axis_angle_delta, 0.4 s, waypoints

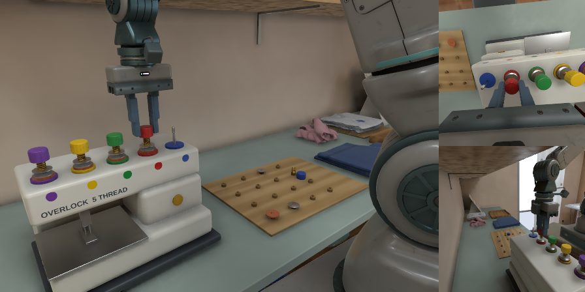R 506 145 258, 0 0 -100, -5 100 0, 26. Base. Camera -44 329 418, 79 -51 -34, -55 -83 -2

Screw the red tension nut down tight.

position: 0.0 0.0 0.0; rotation: 0.00 0.00 -1.00 52.1; gripper: 1.8
